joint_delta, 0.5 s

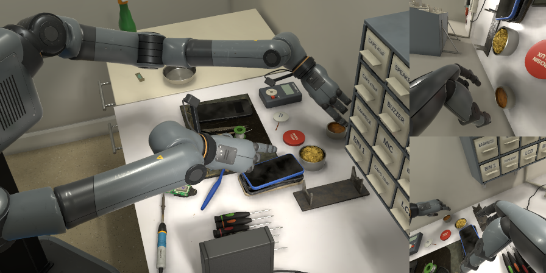R joints 83 22 -74 66 -96 31 -110, 605 255 172, -20 74 -64, 98 17 -11, 71, tips 17 -13 122, 29 105 124, 6 44 75, -13 40 66. L joints 27 55 -4 67 68 -45 -70, 711 578 76, 49 43 -76, -72 69 -8, 42, tips 17 -6 124, 27 -86 125, 6 -44 74, -13 -40 67. Torso joints 552. Camera 997 -496 947, -41 63 -66, 86 50 -6

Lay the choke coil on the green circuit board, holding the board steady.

R514505472543475520447469t500523491i498481496m500500500r500500500 L462540491631523377623493t500496500i499506500m500500500r500500500
